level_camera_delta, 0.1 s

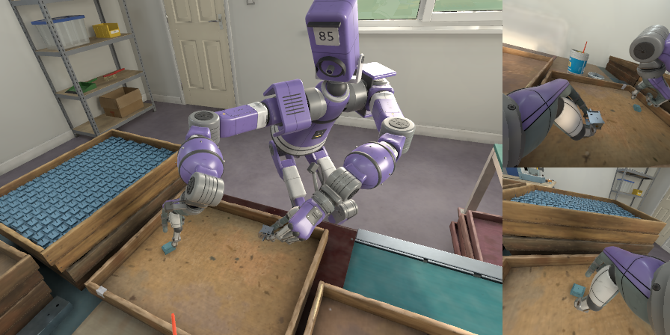R -268 571 539, -31 93 -23, -58 1 81, 32, tips 15 14 124, 15 79 125, 6 44 74, -10 40 66. L 13 567 523, -76 63 17, 31 12 95, 15, tips 15 -25 124, 16 -66 125, 7 -45 63, -10 -43 56. Camera 1407, -4 56 83, 100 8 0

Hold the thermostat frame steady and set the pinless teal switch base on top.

R494519502501499500494t500504500i500497500m500500500r500500500 L501521501500503500485t502479494i503521493m500500500r500500500
